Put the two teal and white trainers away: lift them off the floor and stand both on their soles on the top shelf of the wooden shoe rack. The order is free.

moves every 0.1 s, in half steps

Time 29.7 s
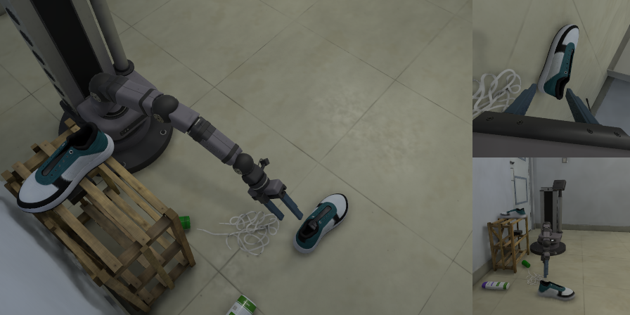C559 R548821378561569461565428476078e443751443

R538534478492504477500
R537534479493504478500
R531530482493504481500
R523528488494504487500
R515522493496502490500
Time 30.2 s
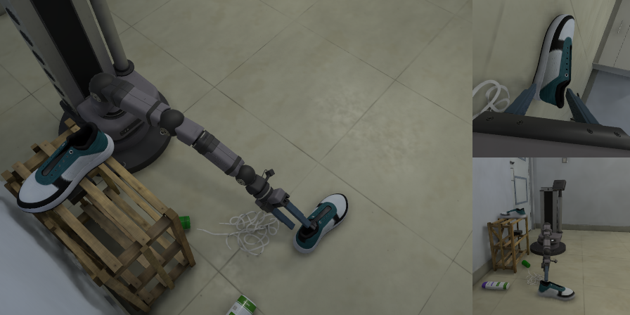C559 R558831372571553454549416478078e445770442

R508516495498502494500
R504514495
R502512499499500498500
R502506499
hold
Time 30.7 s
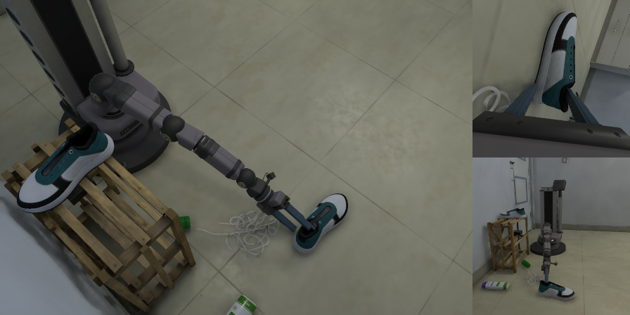C559 R559834372573550453546414479078e444779443

R500502500
hold
hold
R500504500502502499500
R500506500503502498500
R497504502503502501500
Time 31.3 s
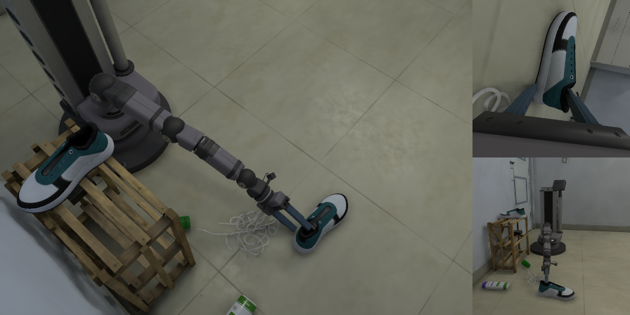C559 R559835372573550453545414478078e444781443

R495500503503504505500
R493500507505504508500
R491500508506504510500
R489500512509506511500
R487500513509506511500
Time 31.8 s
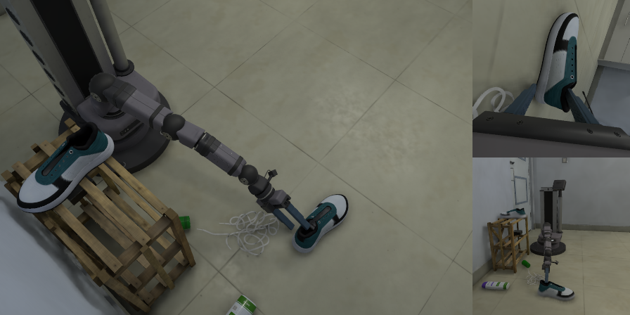C559 R557834373567558453550419471078e445776444

R485500514507506512500
R487500513506508510500
R489502512505506508500
R489502509504506507500
R491502508504504507500
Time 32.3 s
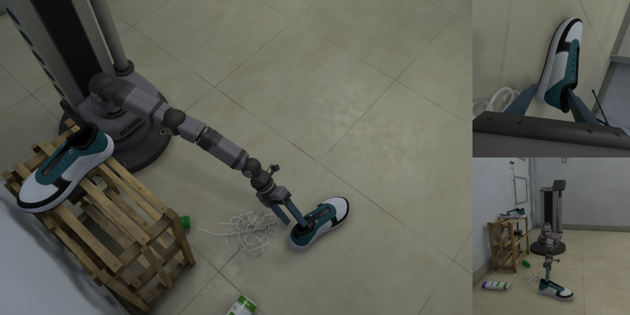C559 R554834376559566453554425463079e446771445

R491502508503504505500
R494502506
hold
R498504501503500501500
hold
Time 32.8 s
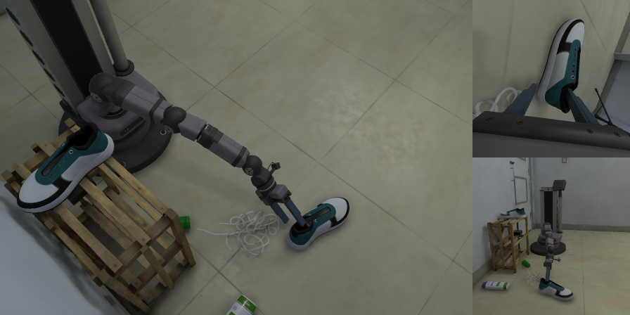C559 R553834377557568453555426461079e447770446

hold
R504506495496500498500
R509508492492498495500
R507506496496498498500
R502502503502502499500
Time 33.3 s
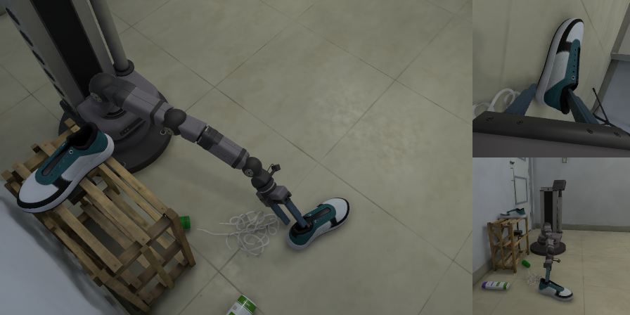C559 R554835376558565451554424463078e447773446

R500500512504504500500
R501500516506506501500
R501500521508508502500
R499502522510508501500
R500502526511510498500
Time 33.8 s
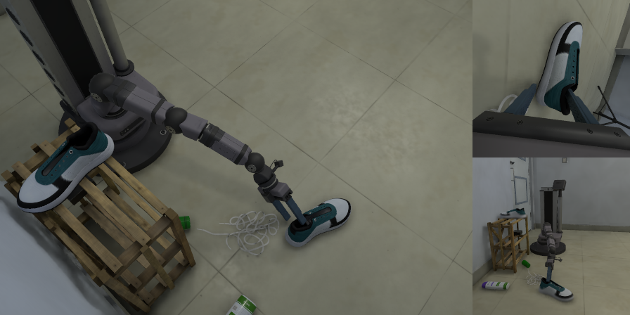C559 R554835380555568452551427454078e448772448

R501502528511512498500
R504500528511512498500
R503500527511514498500
R505502530510514496500
R508504531510512496500
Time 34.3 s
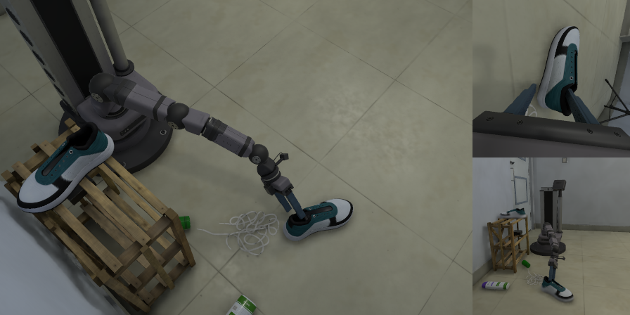C559 R555834387551571452541430441079e449771451

R507504529510510496500
R505506527507510496500
R506506525505508497500
R504506521505506497500
R503506519506504498500
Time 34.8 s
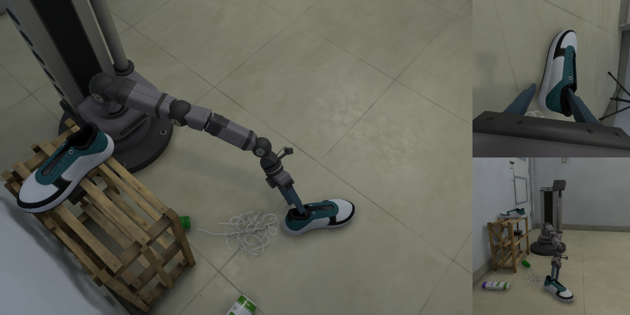C559 R556834393549571450531432434079e451770454

R502506515504502500500
hold
R500506504503500501500
hold
hold
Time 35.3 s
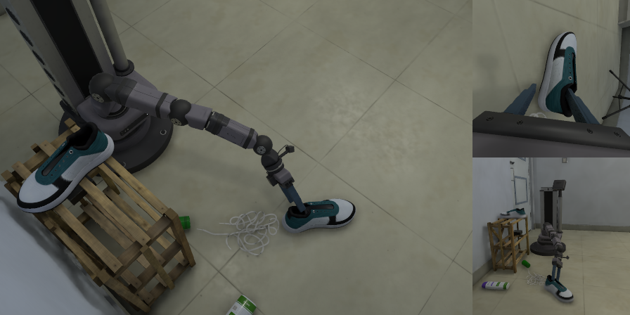C559 R557834394549572451529433431079e451772455

R500502504503500501500
R499496510509502499500e501524502
R500494519515504498500e502508499
R501494521518508495500e498482497
R503494524520510494500e500468500
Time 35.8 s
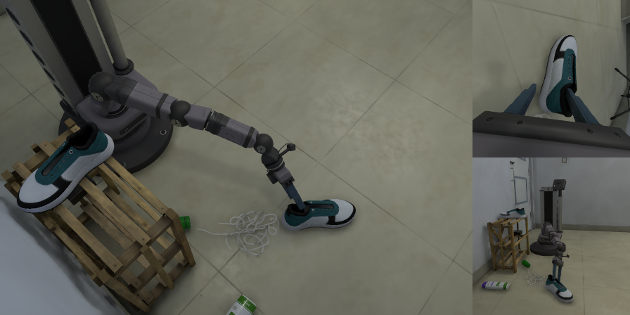C559 R557833398549575456525440424079e451772455

R503492527522512493500
R503490531525514491500
R501492532527516490500
R501492532525518491500
R500490531525518491500
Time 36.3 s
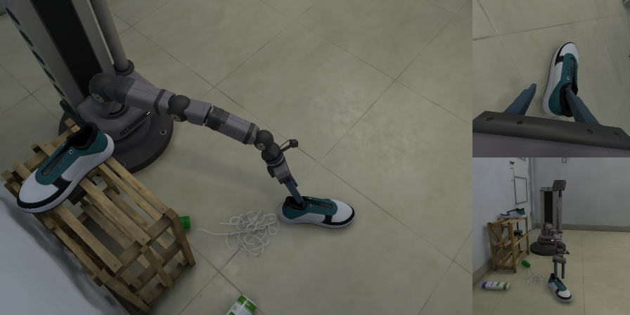C559 R557831405550580466510456411078e451765455

R500490531525518491500
R498490527523520492500
R497494525520516494500
R493496523516512495500
R492500521511506498500
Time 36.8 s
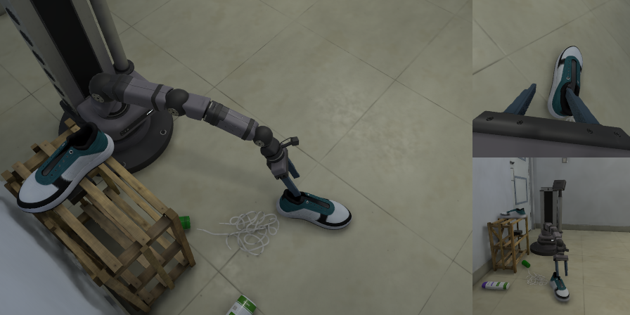C559 R557828412551582475493475403079e450757456

R491502520506500498500
R491502515
R491504513
hold
hold
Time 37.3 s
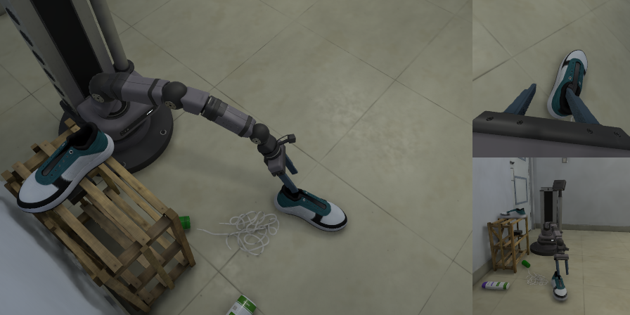C559 R555828416552582477491478403078e449750457

hold
R496502505504498502500
R492502510
R490502514
R487502517504500502500
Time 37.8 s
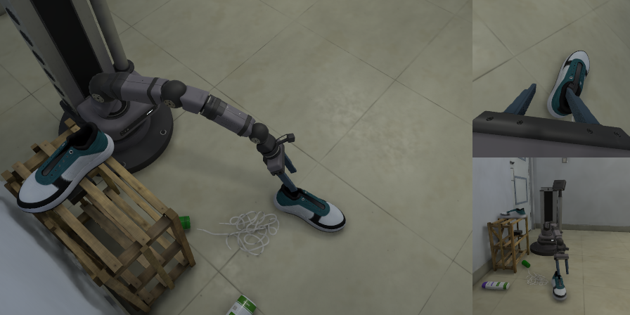C559 R554828418551583478492479402079e448748457

R483502522505500504500
R478502528505500504500
R471500533505500504500
R468498535506500506500
R461496539509500506500
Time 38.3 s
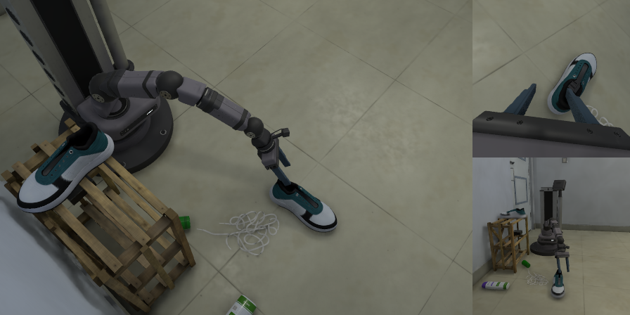C559 R548827425549585481493483402079e446739460

R456498542509502506500
R450500544507502507500
R445502544508500509500
R441502545508500509500
R441502545508502509500
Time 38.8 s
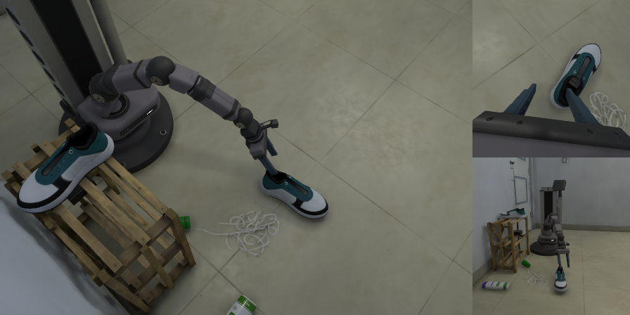C559 R535826436544589487493489401079e440726464

R441502545508502509500
R440504543508500509500
R442504539508500509500
R445504537506500510500
R452504533505502508500
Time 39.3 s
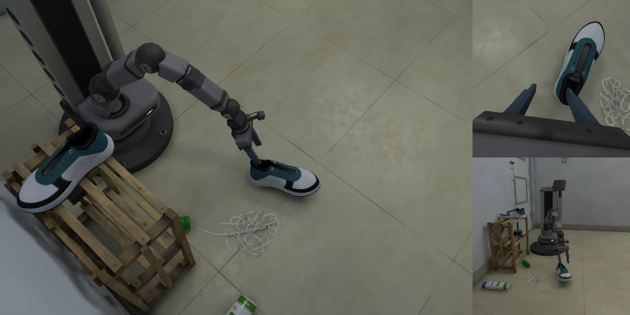C559 R520826447538592492494494400078e433717468

R458504527504502507500
R467502519503500505500
R474502514503500505500
R485502510
R492500505
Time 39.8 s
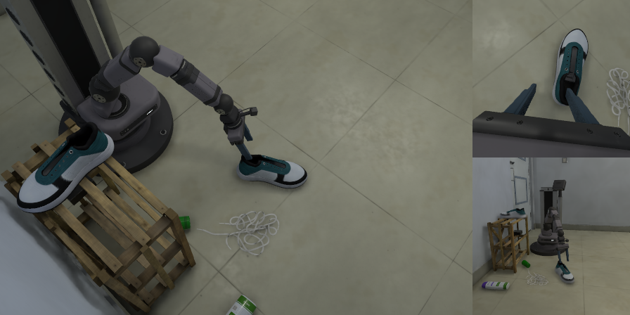C559 R512826451534594494494495400078e430713469

R498492501
R503478498
R507456496
R503446498
R502452499
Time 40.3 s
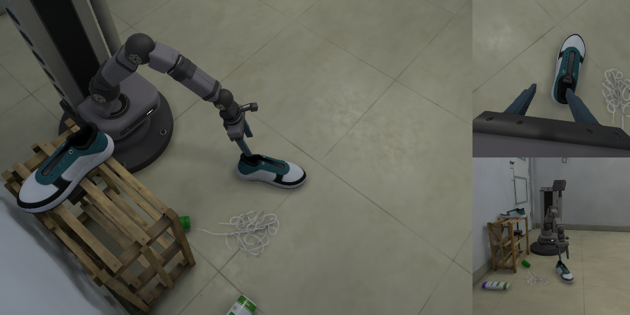C559 R512820452534594494494496400078e426710470

R502464499
R502480499
hold
hold
hold
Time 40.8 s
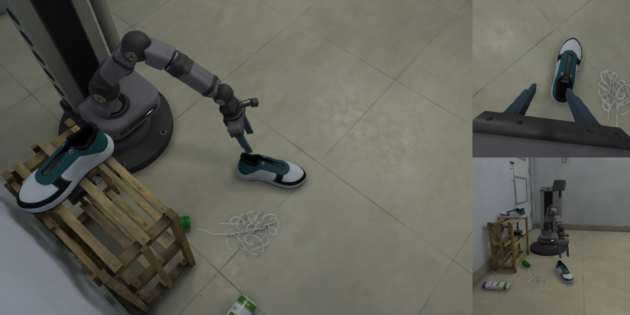C559 R512813451534594494494496400078e424709471

R502498499501490502540
R502496499500480504540
R502492499499468506537
R502490499499458506500
R501488497497452507500
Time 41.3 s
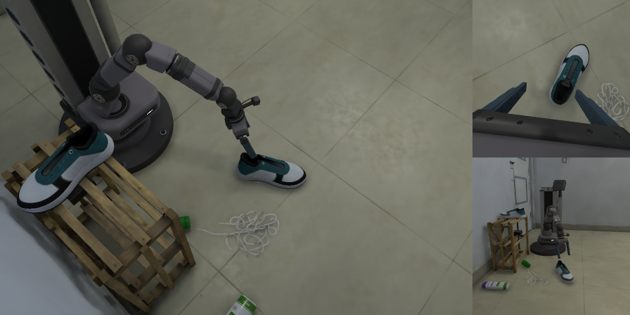C559 R513811451530595502521495402128e425710468

R500486496496448509500
R501486497495446508500
R501486494495446508500
R501486494494448506500
R500486496494448506500
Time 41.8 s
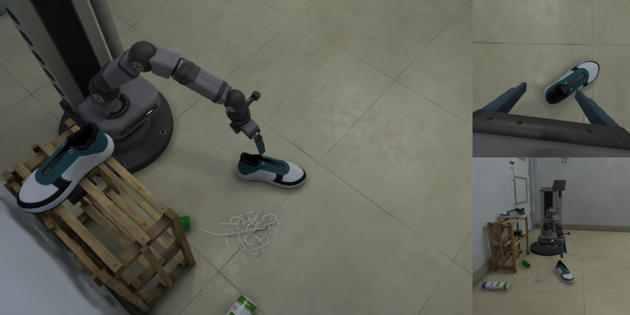C559 R513807450521597510565494425128e429714465

R500486496494446506500
R501486494493446504500
R500486493492446503500
R500486493492446503500
R500486493492448503500
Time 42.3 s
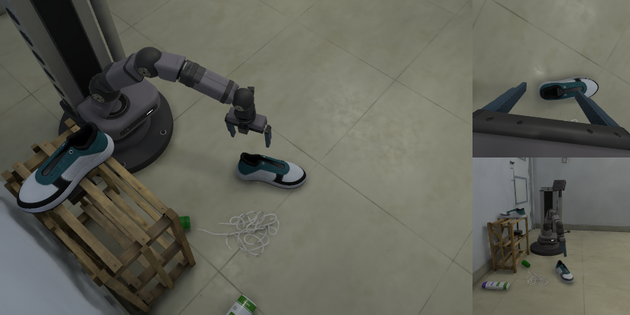C559 R513803448511599511594493467128e433718464

R501486494491448501500
R503486493491446501500
R502486492491446501500
R504486491491448501500
R505486490491448501500
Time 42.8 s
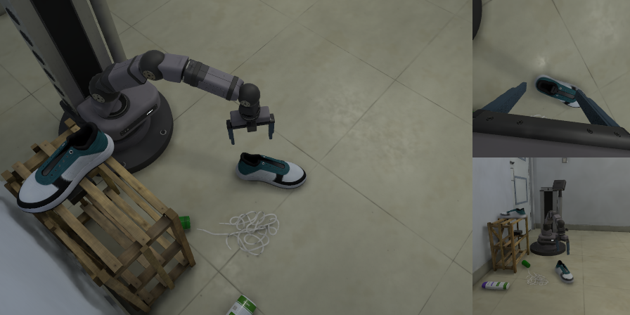C559 R513799446506600506598493517128e436722464

R505486490490448499500
R505484490490448499500
R507486489490446499500
R508490486489446498500
R509492487491448496500
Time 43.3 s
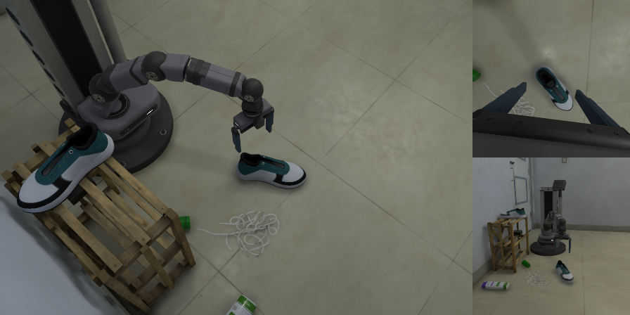C559 R515796443506600499578495563128e438723464

R511494488491448496500
R513502487491448494500
R513508487491448494500
R516522485493446493500
R521538484493448493500
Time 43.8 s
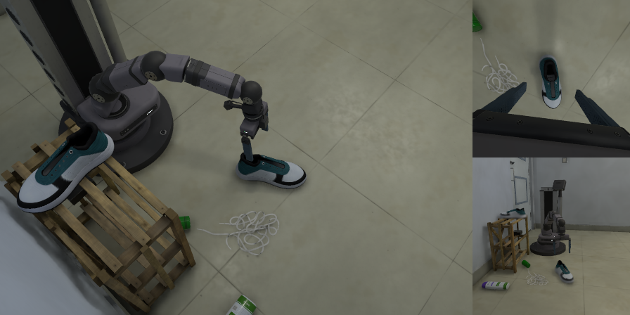C559 R518798440512599496542498591128e437723464

R523558483496454493500
R522570486497464495500
R518564491498478497500
R512546497498490497500
R506524498
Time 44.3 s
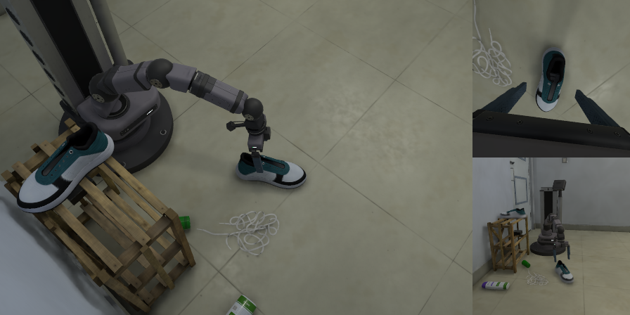C559 R524814437517598497515500599128e441729461

hold
R500500500500500500500
hold
R500502500
R503518501
R506540498
R511562498
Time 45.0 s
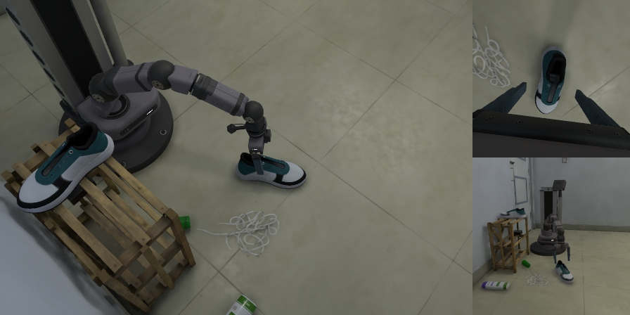C559 R524818437517598497515500599128e442731461

R512574497
R513582499
R515582498
R513572499
R511556498
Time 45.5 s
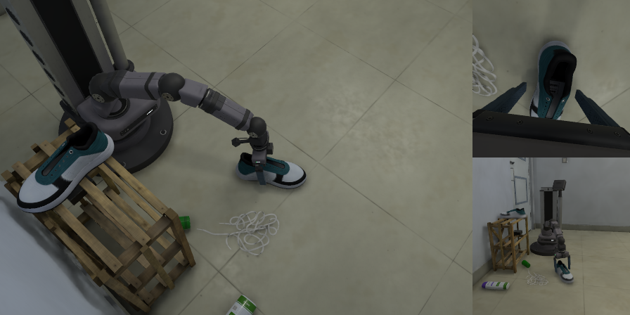C559 R528839436517599497515500599128e448744459

R506536498
R504524500
R504510500
hold
hold
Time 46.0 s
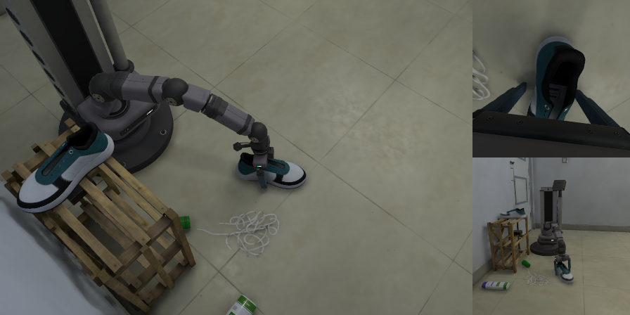C559 R529845436517598497515500599128e449748459

R498500501500500500460
R498500501500500500460
R500500500501500502460
R500500500501500502460
R500500500500500500490
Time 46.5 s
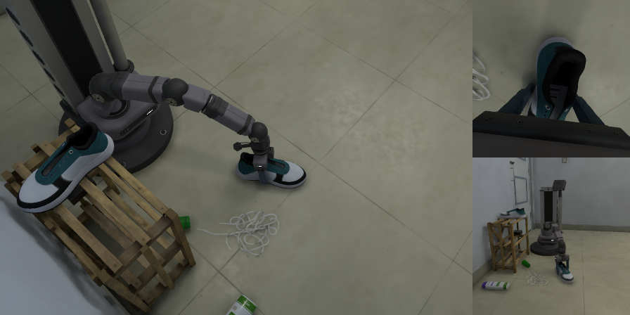C559 R529845436517599497515500599091e449749459

R500500500500500500490
R500500500502500499490
hold
hold
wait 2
R500498500
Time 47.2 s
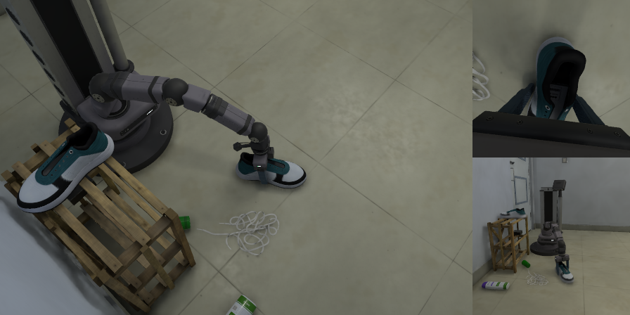C559 R529845436517599497515500599091e449749459

R500490500e500490500
R500480500e500478500
R502466499e500468500
R502458499e500460500
R502446499e498452501
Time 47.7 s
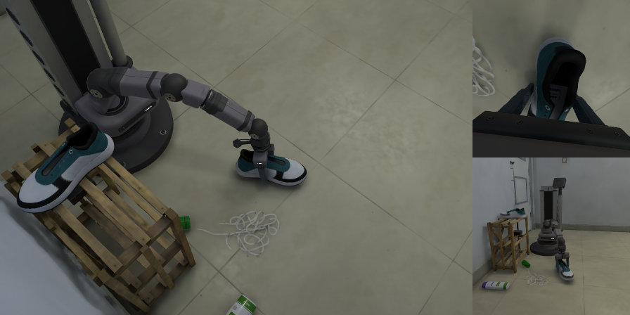C559 R529837436517599498515499599091e449742459

R502442499e498448501
R500448500e498452501
R500458500e499458503
R500460500e501460502
R500456500e501458502
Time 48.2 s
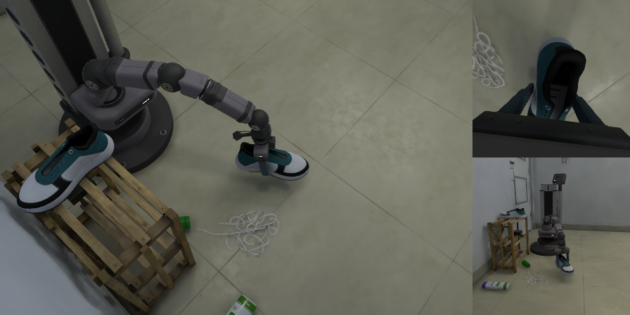C559 R529826436517599498515500599091e449730459

R500458500e501458502
R500458500e501458502
R500458500e501458502
R502456499e501458502
R502454499e501456502
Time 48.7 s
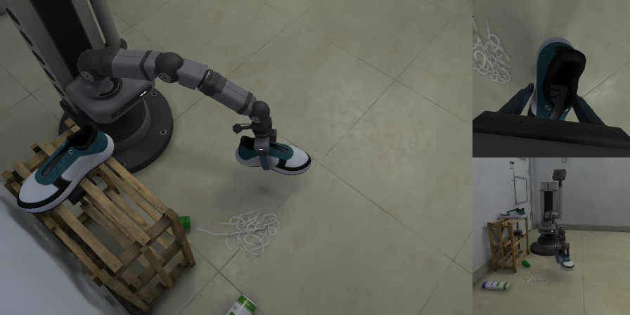C559 R529815436517599498515500599091e449719459

R500452500e498452501
R500456500e499454503
R500456500e501456502
R500454500e499454503
R500454500e499454503
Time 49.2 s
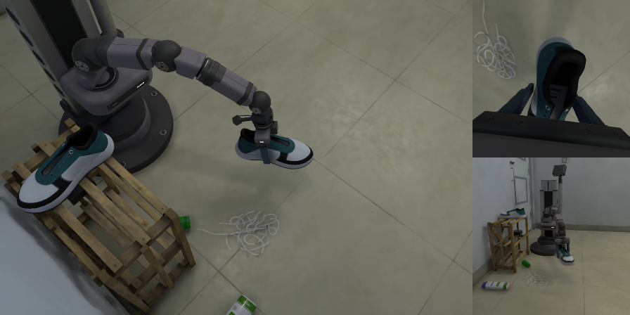C559 R529802436517599498515500599091e449707459

R500454500e499456503
R500458500e501460502
R500460500e501460502
R500462500e501460502
R500470500e503464501
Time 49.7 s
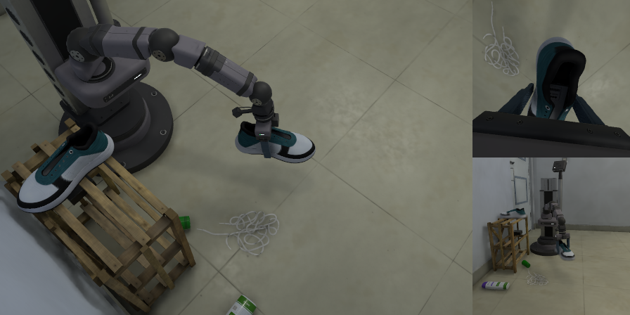C559 R529791436517599498515500599091e449696459

R500480500e504478500
hold
hold
R502494499499500498500
R502494499
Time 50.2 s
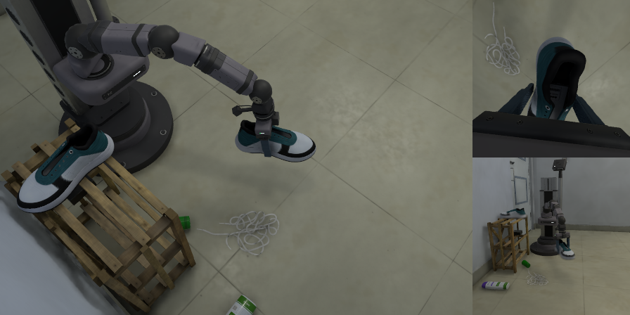C559 R529790436517598498515500599091e449693459

hold
R498494501
R497474499500502500500
R494450494500504500500
R488424484498510501500
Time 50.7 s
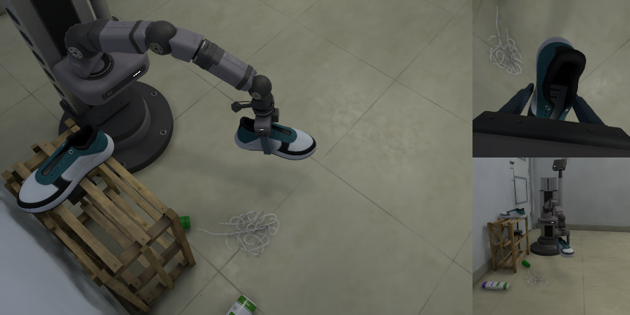C559 R529785435517598497516500599091e448690459

R475410476498516501500
R464402466500522500500
R453406459500528500500
R448412455498532501500
R443418451498536501500
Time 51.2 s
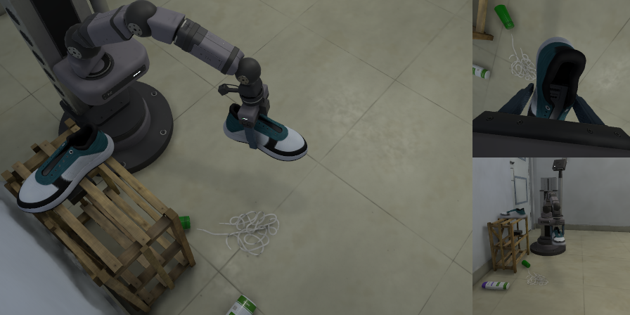C559 R518761426516598493538501592091e439672458

R439424449500538500500
R438430447500538500500
R438436447498536501500
R436438448498536501500
R438440447499538498500
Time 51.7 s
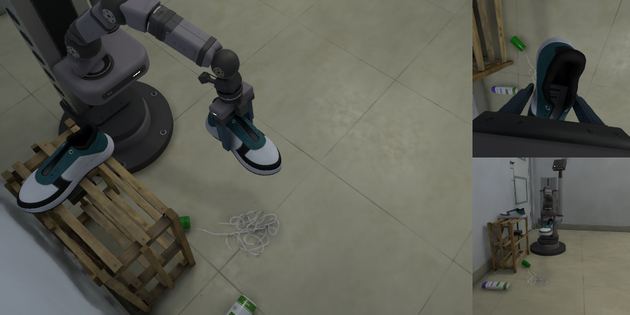C559 R499741410512598487571501571091e427660456

R439442449499538498500
R437442450498536501500
R436442448498536501500
R435442446497538499500
R436444448497538499500
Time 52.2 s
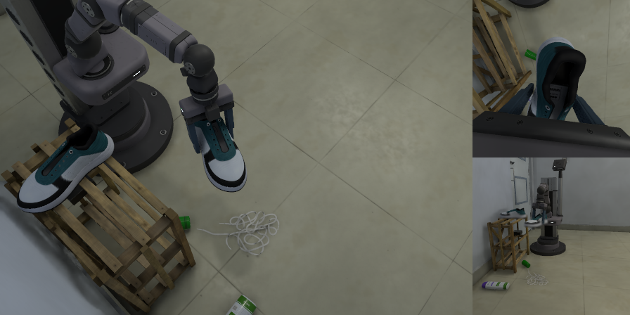C559 R484728397508598483590501544091e417654454

R435446449497538499500
R432450448497536499500
R432452448499536498500
R432454448499538498500
R432458448497538499500
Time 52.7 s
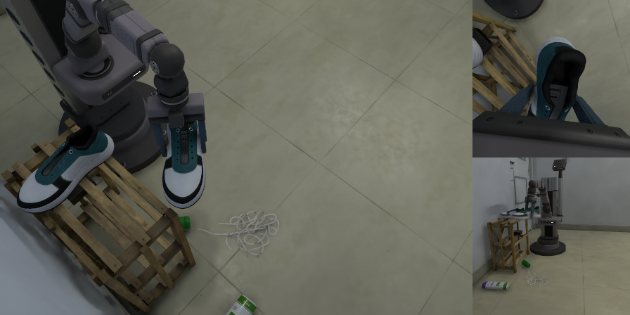C559 R463714382502598480600500506091e411652450

R432462448497536499500
R429466448499536498500
R429470448500538500500
R431476447498538501500
R431486447498536501500
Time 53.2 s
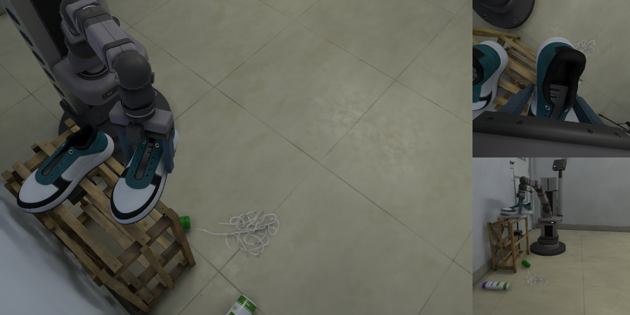C559 R445706367495598480596499471091e407655443

R429496448500536500500
R432508448502538499500
R432524448503538501500
R436538451503534501500
R445548459501528502500
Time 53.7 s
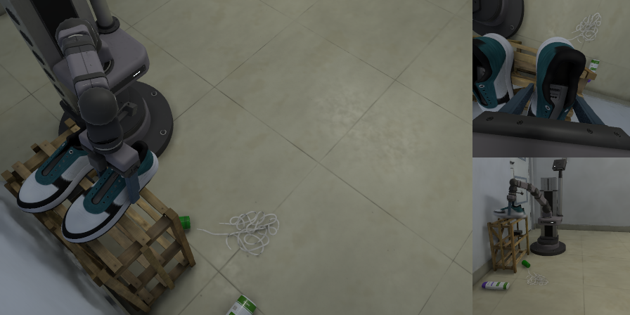C559 R428711355490598485582500443091e404663431

R458550467500522500500
R473546479500514500500
R483540487500508500500
R494528494500504500500
R497518499
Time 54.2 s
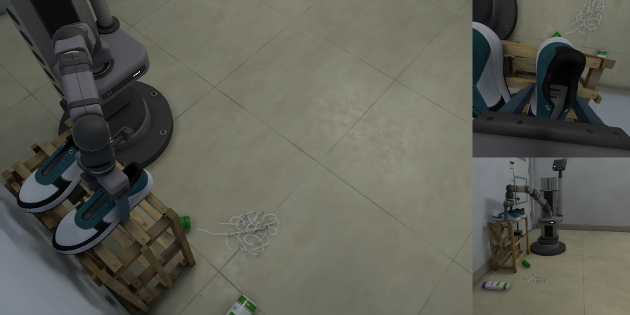C559 R421724349488599487574500433091e402666427

R500508500
hold
hold
R498504501501500502537
hold
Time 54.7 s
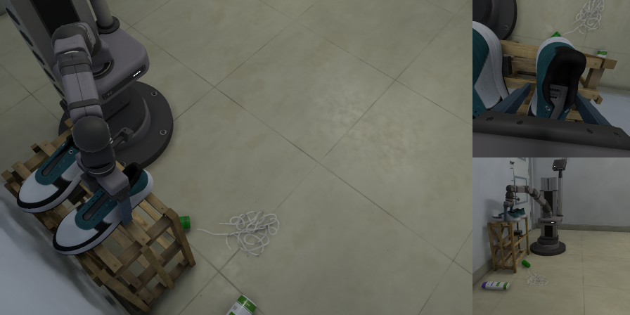C559 R421724349488599487574500433122e402665428

hold
hold
R503496501
R507482507
R511466514499500498500
